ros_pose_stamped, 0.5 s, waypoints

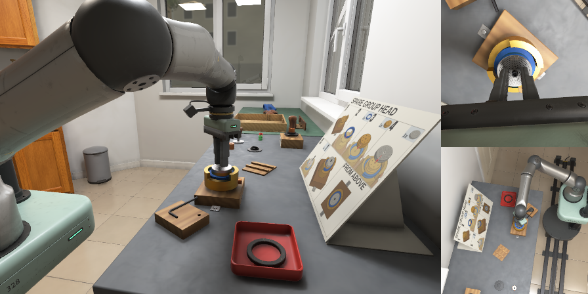R 426 343 103, 0 0 -100, -69 73 0, 19. Base. Camera 541 -276 326, -18 94 -28, 98 19 0
pose: {position: {x: 0.4259, y: 0.3430, z: 0.1029}, orientation: {x: 0.370, y: -0.929, z: 0.000, w: 0.000}}
gripper: {position: 0.0187}
base: {forward: 0.0000, left: 0.0000, turn_left: 0.000}

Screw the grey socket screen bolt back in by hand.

pose: {position: {x: 0.4256, y: 0.3433, z: 0.1029}, orientation: {x: 0.362, y: -0.932, z: 0.000, w: 0.000}}
gripper: {position: 0.0000}
base: {forward: 0.0000, left: 0.0001, turn_left: 0.000}
